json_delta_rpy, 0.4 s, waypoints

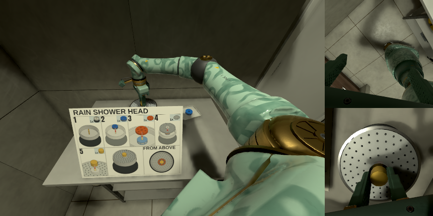R 589 -302 137, -1 0 -100, 98 -20 -1, 29. L 344 386 351, 0 0 -100, 0 -100 0, 110. Base. Head -41 42. Camera 135 -55 546, 56 -49 -67, -66 -75 0

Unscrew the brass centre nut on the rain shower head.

{"right": {"position": {"x": 0.8, "y": -0.6, "z": 0.6}, "rotation": {"roll": 0.2, "pitch": -0.4, "yaw": 43.3}, "grip": 0.13}, "left": {"position": {"x": 0.2, "y": -0.2, "z": 0.0}}, "base": {"forward": 0.1, "left": 0.0, "turn_left": 0.0}}
